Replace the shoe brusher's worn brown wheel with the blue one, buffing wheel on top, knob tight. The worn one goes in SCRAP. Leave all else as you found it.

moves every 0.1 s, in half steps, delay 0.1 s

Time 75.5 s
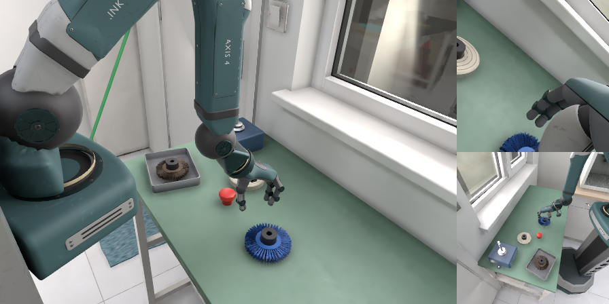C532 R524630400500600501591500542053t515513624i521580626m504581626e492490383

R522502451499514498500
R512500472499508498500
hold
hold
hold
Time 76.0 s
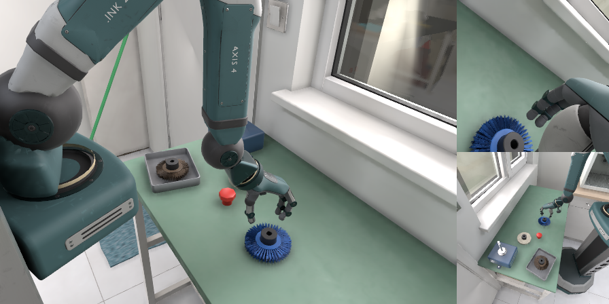C532 R528631392500600500594500534053t515513624i521580626m504581626e495490376

R508514497
R514530495500502500500
R514546495500504500500
R509552496
R503548498
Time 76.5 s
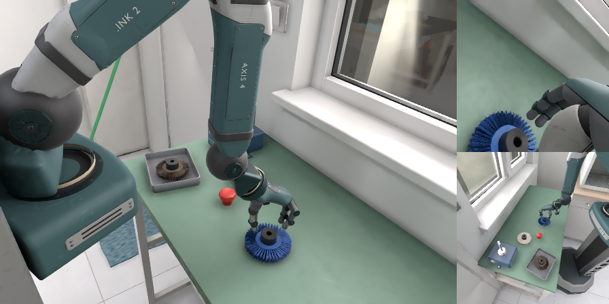C532 R530638391500600500595500532053t515513624i521580626m504581626e501496377

R500536500
R500520500
hold
hold
hold
Rt501512500i500488500m500487500
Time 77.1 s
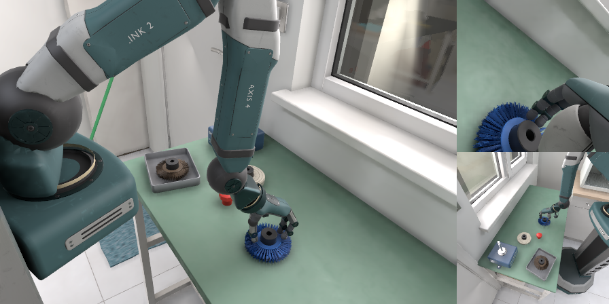C532 R531645391500600500595500532053t515513624i521580626m504581626e507504379

hold
R502498499t500512500i500487500m501487500
Rt500504500i500497500
R500498500t500506498i500495498m500498498
R498494501t502520495i499488496m500495497
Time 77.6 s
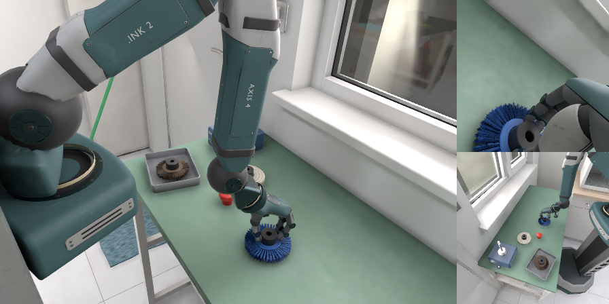C532 R531644391500600500595500532033t515521625i521569626m504568627e506504378

R500478500t503531490i499481494m500491496
R498460501t503533488i499479493m500490496
R498436511500498500500t504533488i499477493m501488496
R495420525500492500500
R491422550500486500500i498477492m501487496
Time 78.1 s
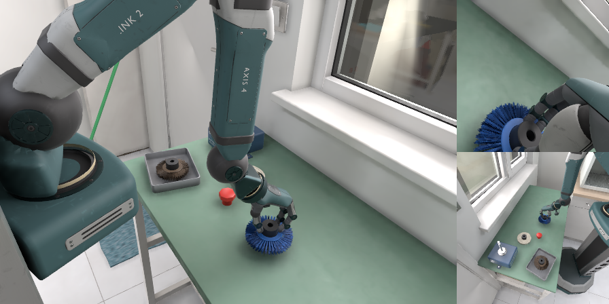C532 R531636392500600500595500533029t515524624i522569625m504568625e500495377

R487436572500480500500t504531489i498478492m500488496
R486450590500476500500t504530490i498479493
R485458598500474500500t503528491i499480494m501490497
R483460599500474500500t503527491i499481494
R482460600501476502500t503525492i499482495m501491497
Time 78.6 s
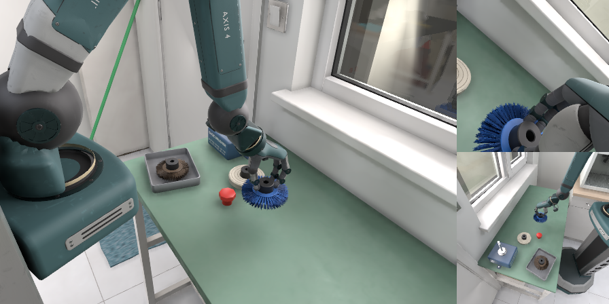C532 R528619411500600500587500550030t515524624i521568626m504568626e483482381

R482462600501478502500t503524493i499483495
R482462600501478502500
R482460600502480499500t502523493
R479460600502480499500
R479462600500480500500
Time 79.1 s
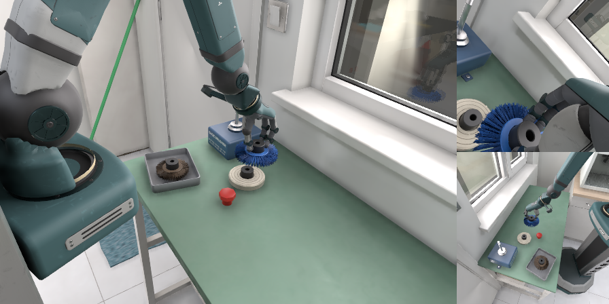C532 R524609437500600500574500567030t516524624i522569626m504568626e473479386

R480462598500482500500t503525492i498482494
R480462598501484502500
R480462598503484501500
R480462598502484499500t503527491i499481494m500490496
R482464597500486500500
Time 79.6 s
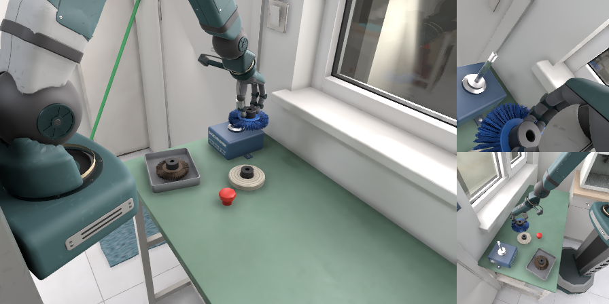C532 R519598463500600500562500579030t516523624i521568625m504568626e468480393

R482472600501486502500
R480482601502486499500
R480498598502488499500t502528491
R482508590501490502500
R486512568500492500500
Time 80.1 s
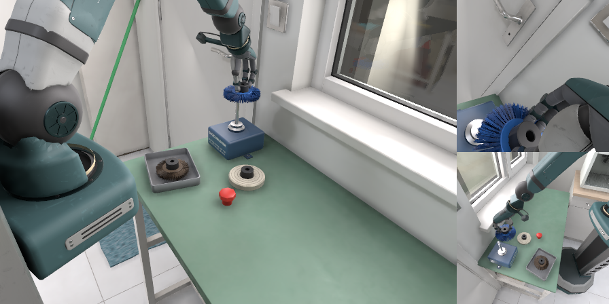C532 R515593490500600499551500586030t516523624i521568625m504567625e467486403

R490510546502494499500
R494504523
hold
hold
hold
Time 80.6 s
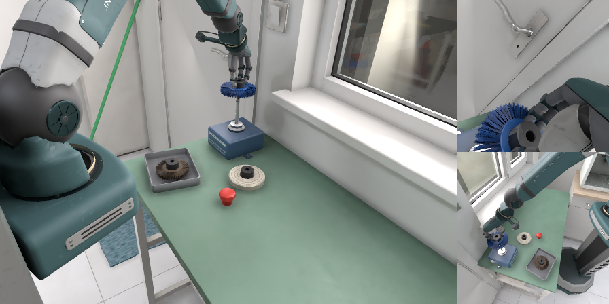C532 R513595501500600500547500588030t516523624i521568625m503568625e468492410

R500502500
R500504500
R500506500
R500508500
R500508500
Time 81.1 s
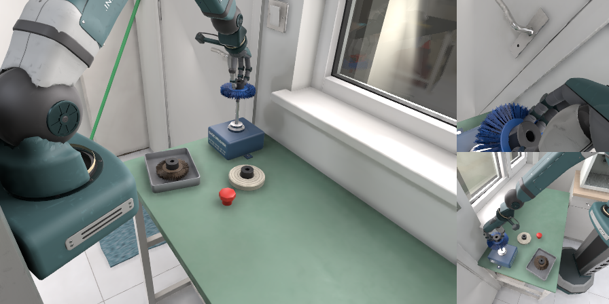C532 R513596501500600500547500588030t516523624i521568625m503568625e468492410

R502510499
R501512497
R499514498
R500526500
R500540500
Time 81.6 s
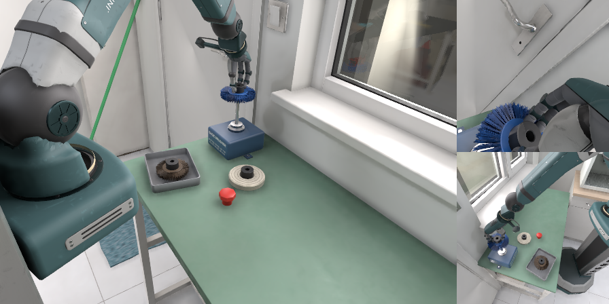C532 R513599501500600500547500588030t516523624i521568625m503568625e469493411

R500558500
R499572498
R499574498
R499566498
R499546498
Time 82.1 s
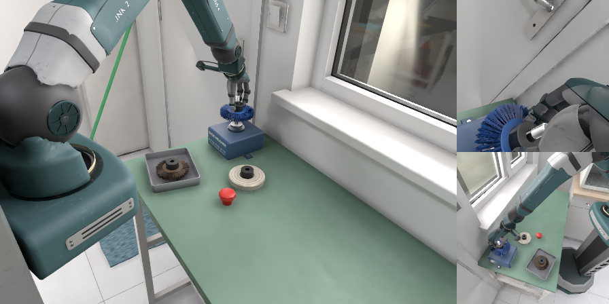C532 R513616501500600500547500588030t515524624i521568625m503568625e472501417

R499528498
R499514498
hold
hold
hold
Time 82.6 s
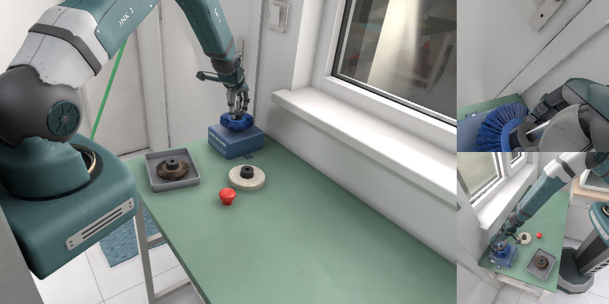C532 R513622501500600500547500588031t515523624i521569626m504569626e473506420

Rt501514497i499490498m501495499
Rt500499500i500499500m500499500
Rt500498500i500502500m500502500
Rt500496500i500504500m500504500
Rt500491499i500510499m500510499
Rt500491500i500512499m500513499
Rt500494500i500507499m500508499
Ri500502500m501502500
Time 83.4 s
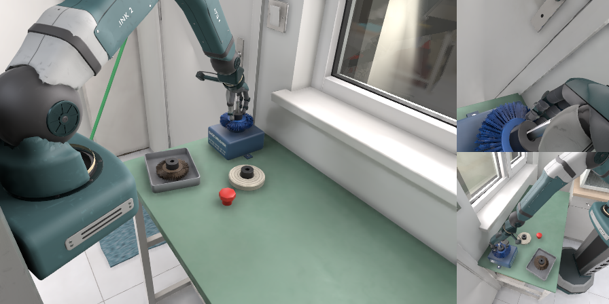C532 R512622501500600500547500588049t515515624i521579625m503579625e473506420

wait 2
Rt500501500
Ri500499500
R502488499
R502472499
R500452500
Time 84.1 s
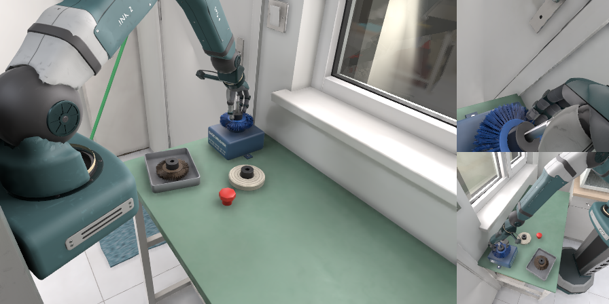C532 R513619501500600500547500588052t515513624i521581625m504581625e473504419

R500432500
R500422500
R500420500
R500434490500502500500
R503452473500504500500
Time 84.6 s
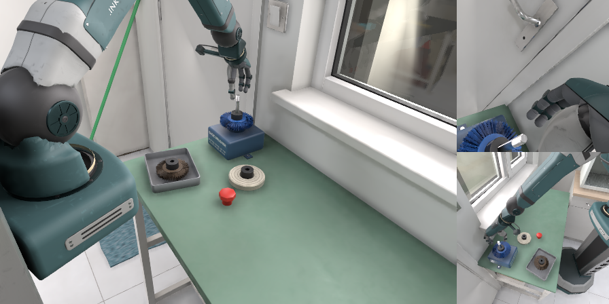C532 R513601501500600500547500588052t515513624i521580625m504581625e470495413

R509476453498506501500
R512498433498508501500
R514522422500510500500
R517544418500510500500
R515560419500510500500
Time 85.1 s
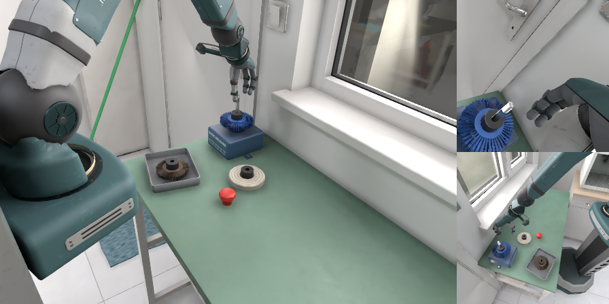C532 R515600485500600501553500584052t515513624i521580625m504581625e469487404

R514568425500510500500
R513572428498510501500
R514574429498510501500
R516572431500510500500
R513568435500510500500
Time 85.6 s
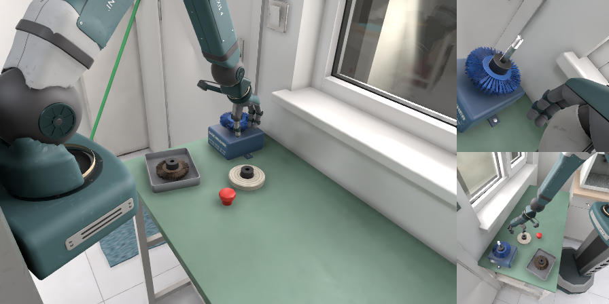C532 R518619465500600500562500579052t515513624i521580625m504581625e475490404

R511556446500508500500
R509542460500506500500
R506526474500504500500
hold
hold
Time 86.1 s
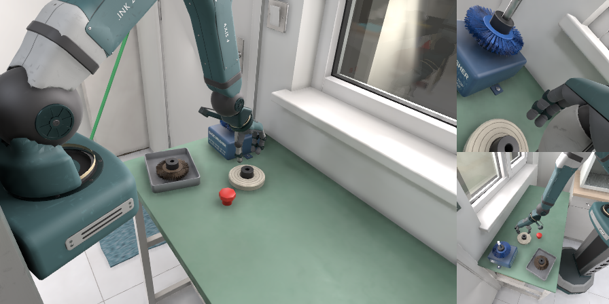C532 R520631454500600500566500575052t515513624i521580625m504581625e483496405

hold
R502514499
R501532497
R501546497
R500550500500500500500
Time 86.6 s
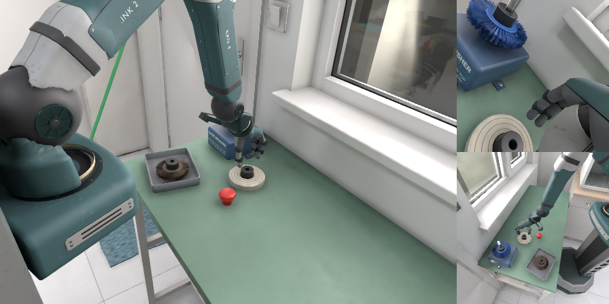C532 R521635453500600500566500575052t515513624i521580625m504581625e484499406

R499546498
R500536500
R502520499
hold
hold
